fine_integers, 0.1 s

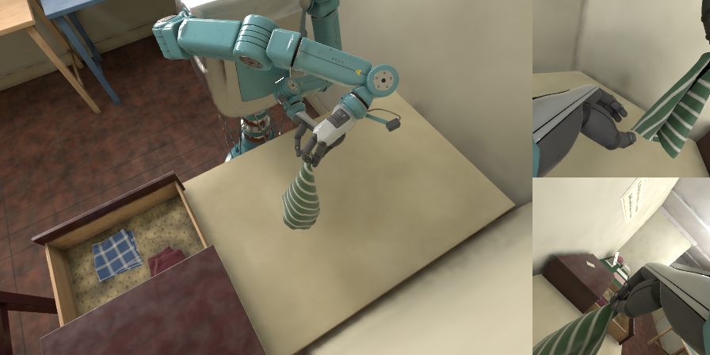R 552 -100 401, 5 -42 -91, 11 -90 43, 0, tips 14 40 124, 23 44 124, 4 50 125. L 434 -21 207, 66 -60 -45, -67 -74 0, 32, tips 15 -23 125, 21 -70 126, 4 -70 125. Base. Camera 820 -355 1005, -42 20 -89, 49 87 -3
55151,-9975,40116,26980,1610,326,0,1387,3960,12435,2266,4415,12350,391,5041,12495,43351,-2146,20651,22328,-8670,13737,3232,1503,-2297,12457,2129,-7037,12578,426,-7021,12526,0,0,0

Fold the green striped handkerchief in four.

55151,-9974,40121,26980,1610,326,0,1647,5607,11840,1988,3654,12059,443,4533,12231,43414,-2223,20551,22328,-8672,13739,3479,1503,-2097,12457,2129,-7237,12578,426,-7221,12526,11,23,1
